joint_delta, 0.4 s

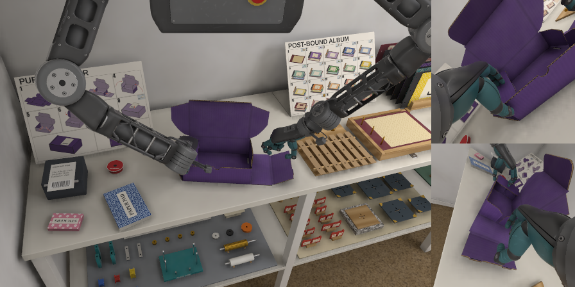R joints -29 62 -61 105 -105 -5 104, 17 -207 66, 3 6 -100, 27 96 6, 27, tips 16 18 107, 16 76 108, 6 44 74, -10 40 66. L joints -42 27 -62 88 -99 -62 110, 7 95 72, 31 8 -95, -93 22 -28, 66, tips 15 -6 125, 21 -85 125, 4 -88 124, -13 -81 122. Torso joints 763. Base. Camera -860 83 908, 75 -7 -66, -6 -100 3

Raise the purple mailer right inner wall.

R672527296448370421706501t500500500i500500500m501500500r500500500 L501498504499510507496485t501497500i500503500m501505500 B500500500
